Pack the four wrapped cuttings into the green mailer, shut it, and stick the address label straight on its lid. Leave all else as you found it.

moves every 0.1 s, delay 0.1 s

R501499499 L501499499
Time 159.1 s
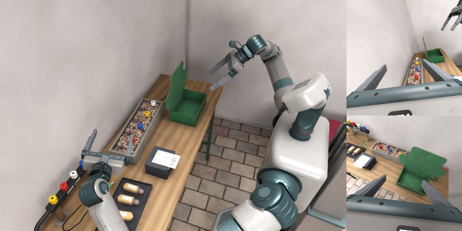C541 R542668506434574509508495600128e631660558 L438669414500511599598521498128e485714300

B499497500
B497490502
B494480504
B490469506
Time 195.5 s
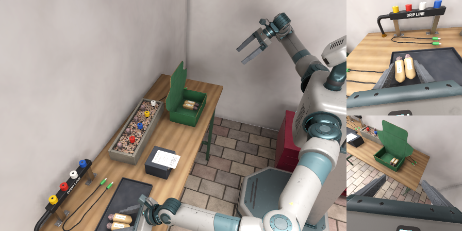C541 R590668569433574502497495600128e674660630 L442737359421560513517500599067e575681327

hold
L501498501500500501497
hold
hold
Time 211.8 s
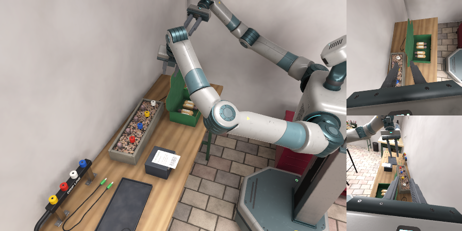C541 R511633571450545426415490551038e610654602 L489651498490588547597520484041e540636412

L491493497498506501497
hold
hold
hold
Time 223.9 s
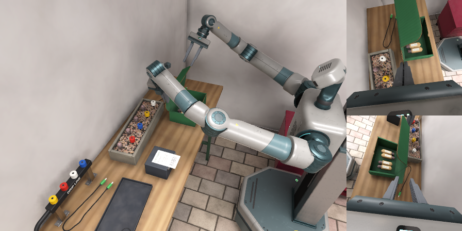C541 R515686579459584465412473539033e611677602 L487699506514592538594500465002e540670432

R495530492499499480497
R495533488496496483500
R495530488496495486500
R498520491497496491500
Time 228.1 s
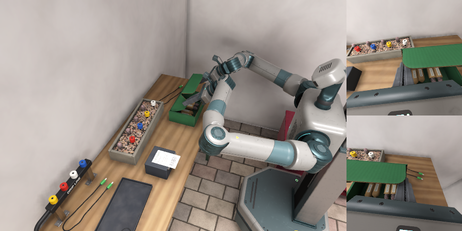C541 R528707558425559531540503591002e615696608 L510707509423559525529497596002e536676411

R510516496508501518500 L510516495508500518500e497518502
R509516496508500518500 L509517496508500518500e498513504
R508515496508500517500e507524504 L508515496508500517500e500504507
R506513497507500515518e506503504 L507513497507500515500e501500510
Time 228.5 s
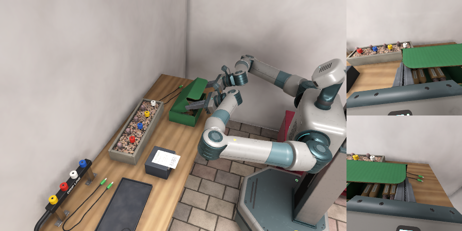C541 R531713557415539535540505592002e618705610 L513713508413539529530496595002e536680412

R504508497e504491503 L505509497504500510500e501497508
Re501488501
hold
R503499499
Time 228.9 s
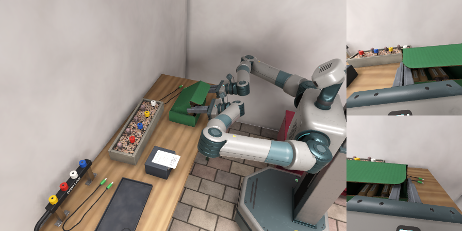C541 R532716556411527536539505592020e619703611 L514716507409527531531496595002e536680414

R511496495499498497500
R522492491498496494497
R529489490497491490500
R531488495497488488496
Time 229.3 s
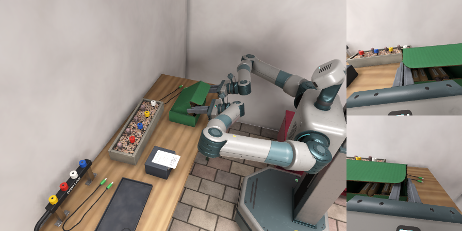C541 R537715555411531534537505593017e622700613 L514716507409527531531496595002e536680414

R526490506498484487500e555478528
R519492514499481487496
R512492520500479487500
R508491521500478488500
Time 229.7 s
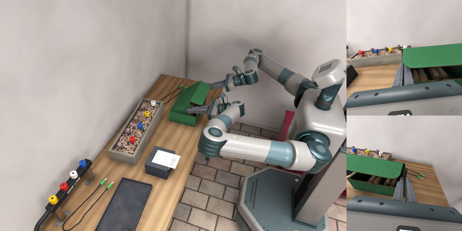C541 R544712557412545517520501598007e640693623 L514716507409527531531496595002e536679414

R503488518501477490500
R498485514501476492500
R491483510501476494500
R486480506500476495493
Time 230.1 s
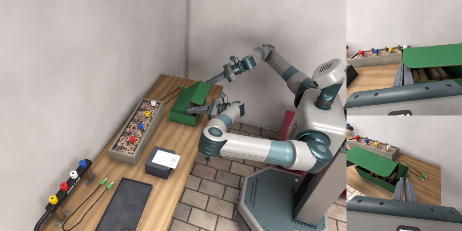C541 R545709563417555496494499600007e656691628 L514716507409527531531496595002e536679414

R483479504500476496500
R482478502501475497500
R481479500501475497500
R479481497501475498500
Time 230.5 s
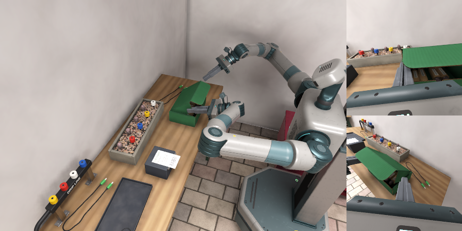C541 R539702565424559474467499594000e656689628 L515716507409527531530496595002e536679414

R475484491501475498500
R471489484501475498500
R464495473502476498500e442499481
R458501463502477498500e435498475
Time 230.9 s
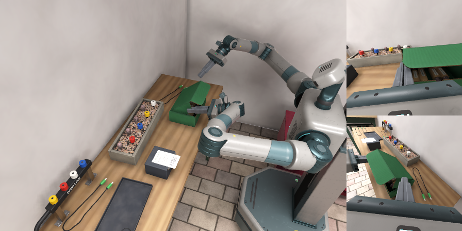C541 R530697562436562454441500581000e643689623 L515716507409527530530496595002e536679414

R455506456502478499500
R457509455502480499500
R468512459501484499500
R481513464501490500500
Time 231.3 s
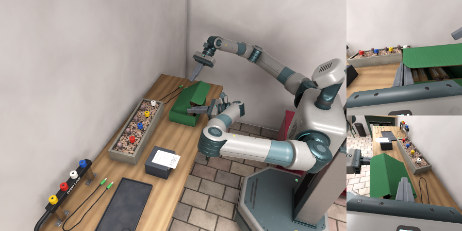C541 R517699548451564441423500564000e622689613 L515716507409527530531496595002e536679414

R494515470501495500500
R501514475
R503510484
R503505491
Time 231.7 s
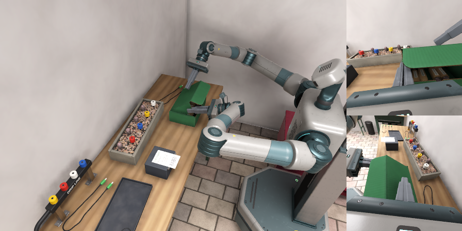C541 R514704538455565438419500558000e618691610 L515716507409527531531496595002e536679414

hold
hold
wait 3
R500499500
hold
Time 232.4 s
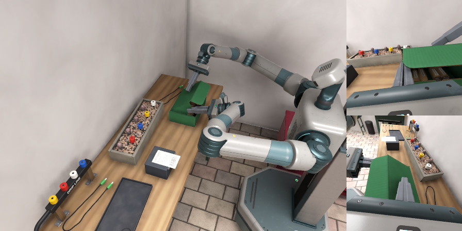C541 R515705537455565438419500558000e618691610 L515716507409527531531496595002e536679414

hold
R500499499
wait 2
L501499499501500500518
hold
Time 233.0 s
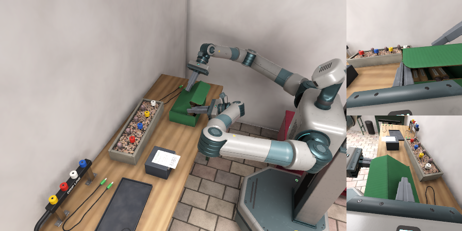C541 R514705537455565438419500558000e618691610 L515716507409527531531496595002e536679414

hold
hold
L506497497500501498500e502492498
L516494494498503496500e504479494
L524491489496506493500e506470485
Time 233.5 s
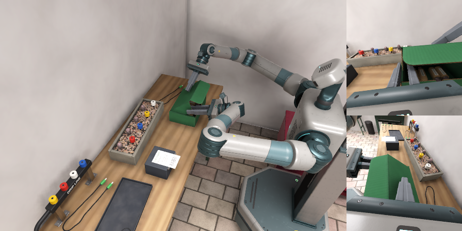C541 R514705537455565438419500558000e618691610 L515716507409528531531495595020e536677414

L528489484494509491497e506470473
L522490480493513489500
L510491479491516489492
L501493479491519490490
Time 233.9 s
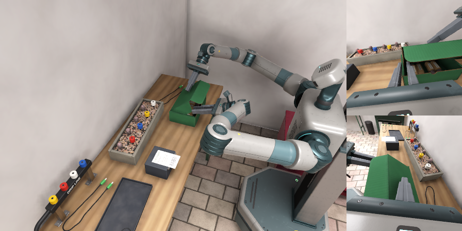C541 R514705537455564438419500558000e618691610 L523713502416539539541497591010e539668402

L498494480491520492500
L503494483492521493500e514496435
L510494487493522494500e515497443
L519494491494523495495e515497452
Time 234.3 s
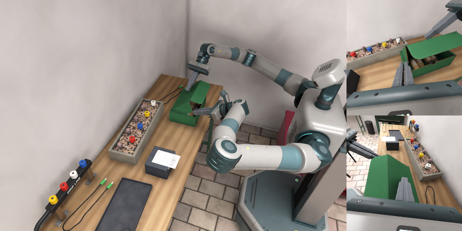C541 R514705537455565438419500558000e618691610 L524711496431551551560501580004e544666380

L525495494495523496500e513500458
L529495496496523497500e512501466
L530495499496523497500e511500472
R501500499 L530495503497523497500e509499479
